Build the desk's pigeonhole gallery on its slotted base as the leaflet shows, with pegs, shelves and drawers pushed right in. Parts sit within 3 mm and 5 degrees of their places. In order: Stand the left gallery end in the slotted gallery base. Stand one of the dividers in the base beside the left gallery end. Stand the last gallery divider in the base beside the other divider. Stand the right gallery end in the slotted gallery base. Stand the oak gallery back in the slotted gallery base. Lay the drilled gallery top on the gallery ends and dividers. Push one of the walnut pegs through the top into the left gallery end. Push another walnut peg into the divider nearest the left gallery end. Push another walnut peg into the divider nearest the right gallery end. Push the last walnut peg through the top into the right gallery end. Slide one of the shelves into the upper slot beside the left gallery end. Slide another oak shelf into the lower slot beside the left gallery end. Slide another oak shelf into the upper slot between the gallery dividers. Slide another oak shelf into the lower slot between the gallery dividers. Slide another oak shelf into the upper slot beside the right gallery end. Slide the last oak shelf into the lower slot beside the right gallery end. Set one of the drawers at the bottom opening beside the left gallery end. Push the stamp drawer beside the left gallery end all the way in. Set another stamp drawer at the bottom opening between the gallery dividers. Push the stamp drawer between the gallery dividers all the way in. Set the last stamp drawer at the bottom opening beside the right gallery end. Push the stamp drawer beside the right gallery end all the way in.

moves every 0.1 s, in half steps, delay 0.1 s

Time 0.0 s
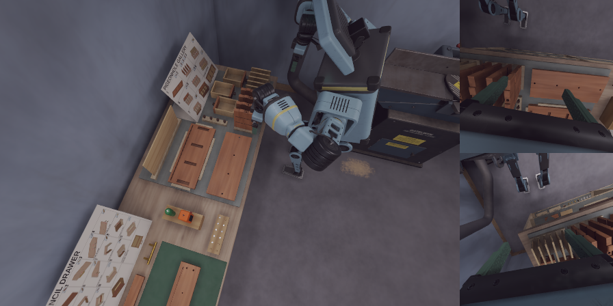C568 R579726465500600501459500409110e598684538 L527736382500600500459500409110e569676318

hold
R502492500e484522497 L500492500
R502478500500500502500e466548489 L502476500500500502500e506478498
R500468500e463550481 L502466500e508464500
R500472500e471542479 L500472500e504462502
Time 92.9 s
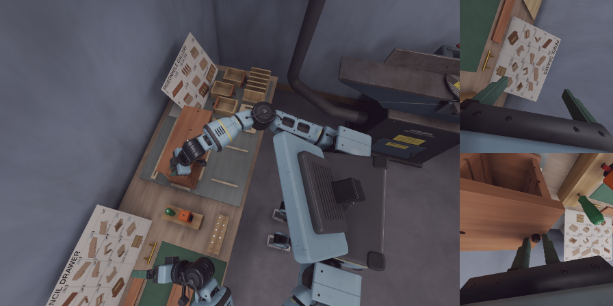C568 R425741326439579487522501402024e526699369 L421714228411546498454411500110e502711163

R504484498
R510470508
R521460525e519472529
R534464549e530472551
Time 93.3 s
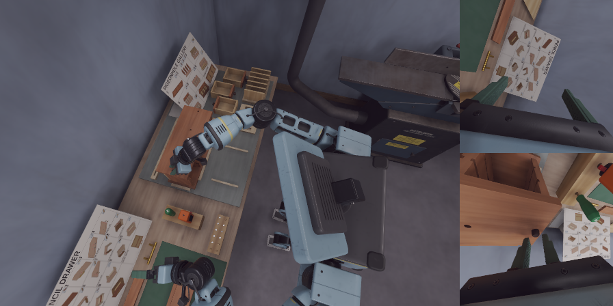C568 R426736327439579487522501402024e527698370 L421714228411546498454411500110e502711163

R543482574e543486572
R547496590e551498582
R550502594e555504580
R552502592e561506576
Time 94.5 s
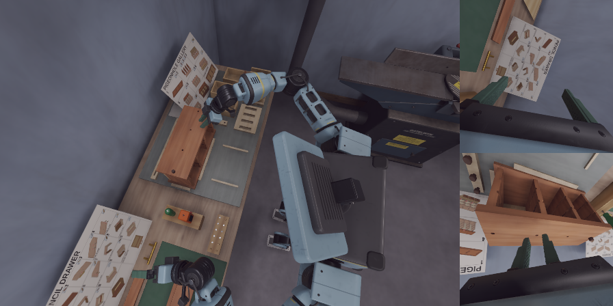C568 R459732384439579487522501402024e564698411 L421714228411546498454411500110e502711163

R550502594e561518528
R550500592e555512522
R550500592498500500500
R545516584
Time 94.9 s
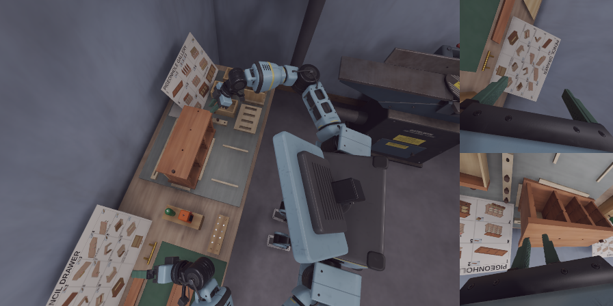C568 R470732405440579487522501402024e578701417 L421714228411546498454411500110e502711163

R537544575
R522568553
R507590524
R496602504e502526502
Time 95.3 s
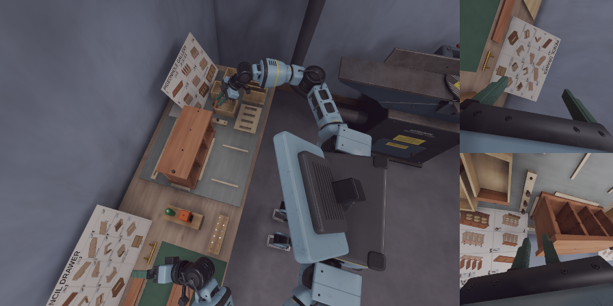C568 R477744419440579487522500402024e586707420 L421714228411546498454411500110e503711163

R494604498e494524500
R494598498e492526498
R494586500e490524498
R496566500
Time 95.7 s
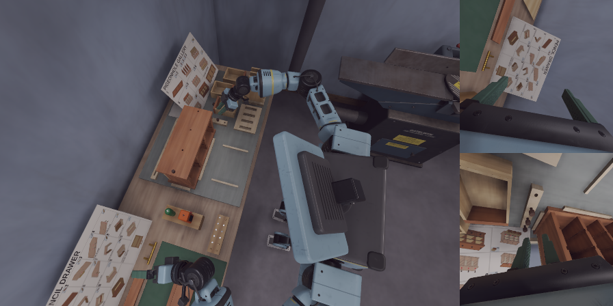C568 R476768419440579487522500402024e585714420 L421714228411546498454411500110e502711163

R498544498
R498520500
R500514500
R500508500
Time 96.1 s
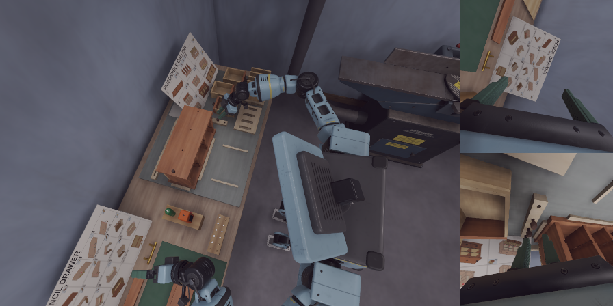C568 R475774419440579487522500402024e584716420 L421714228411546498454411500110e502711163

hold
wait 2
R496508500
R492518498
R486528497
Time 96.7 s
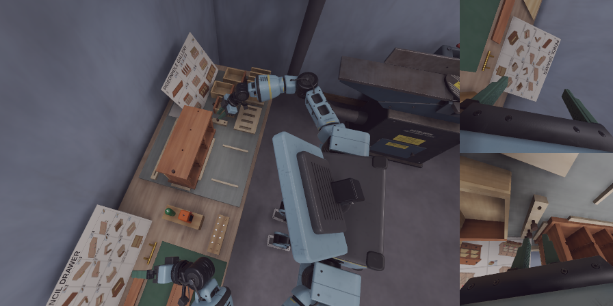C568 R475776419440579487522500402024e583717420 L421714228411546498454411500110e502711163

R484534499
R486530499
R490522498
R496512500502500500500
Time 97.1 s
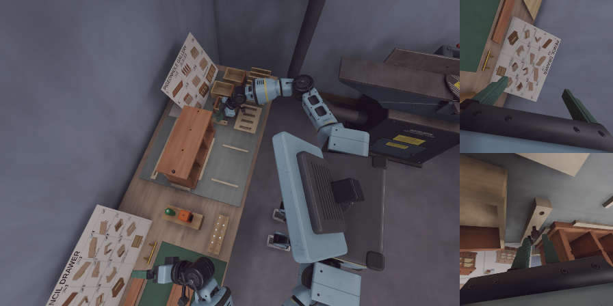C568 R472782418440579487522500402024e579720419 L421714228411546498454411500110e502711163

R498504500
hold
R500500500500500500476
hold
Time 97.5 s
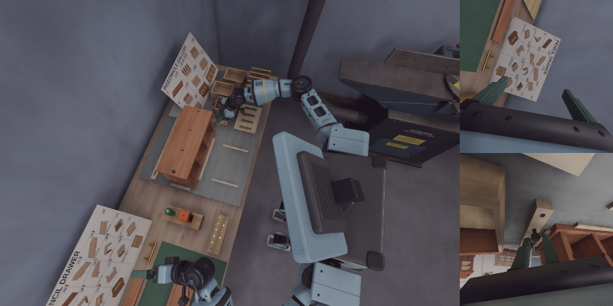C568 R471784418440579487522501402024e578720418 L421714228411546498454411500110e502711163

hold
hold
R500498500
R500488500
R500476500
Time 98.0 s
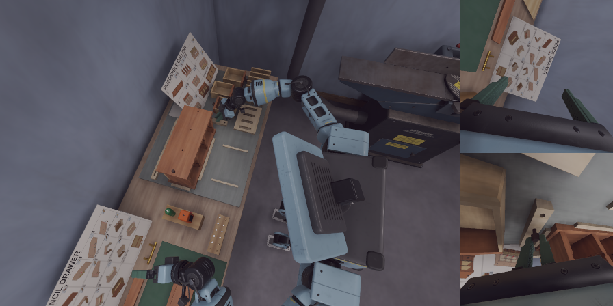C568 R471784418440579487522501402014e578720418 L421714228411546498454411500110e502711163

R500460500
R500444500
R496428502e502470502
R494414504e500464500
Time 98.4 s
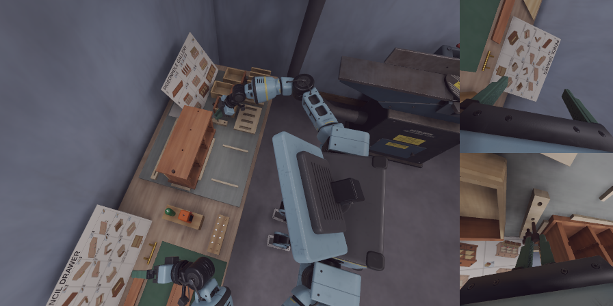C568 R471775418440579487522501402014e580717419 L421714228411546498454411500110e502711163

R492404504e498466498
R492400504e494468498
R492400504e490466496
R492398502
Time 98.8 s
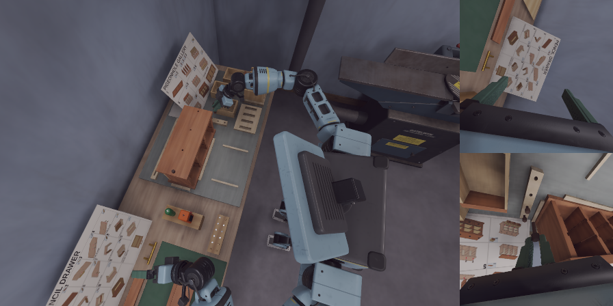C568 R470754419440579487522501402014e579710419 L421714228411546498454411500110e502711163

R490392500500498500500
R486406491
R473424465
R462450435e465470481
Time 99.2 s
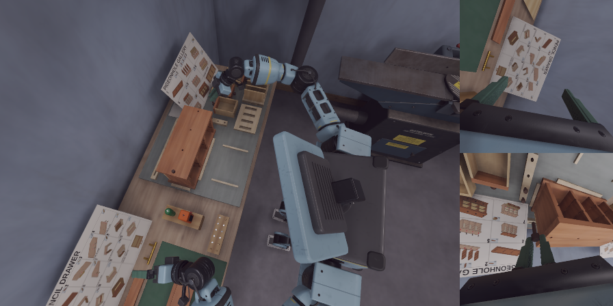C568 R466730418440579487523501403014e573701416 L421714228411546498454411500110e502711163

R455476418e459472478
R455494410
R454500408
R454510408
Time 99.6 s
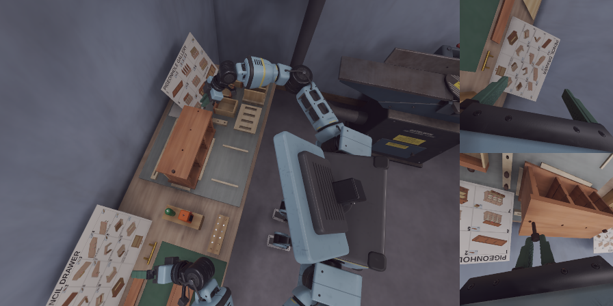C568 R458724402440579487523501403014e567697412 L421714228411545498455411500110e503710163

R452500408e447484466
R454502408
R454502408
R454500408
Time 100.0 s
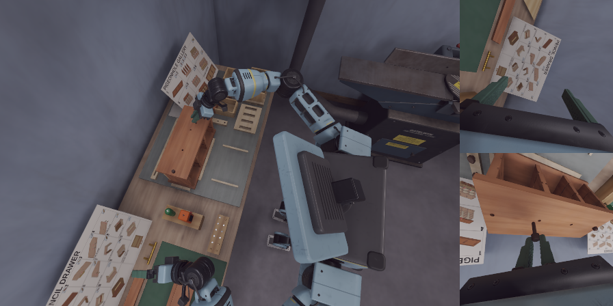C568 R448726381440579487523501403014e555695405 L421715228411546498454411500110e502711163

R454504408e446488448
R455504412e448486444
R461506421
R470512439
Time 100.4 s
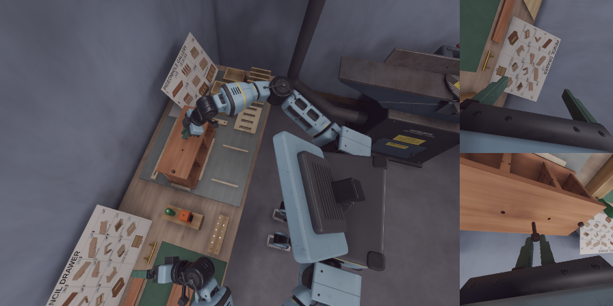C568 R437726361440579487523501403014e543692393 L421714228411546498454411500110e502711163

R483518467
R494520488
R500516498
R500510500
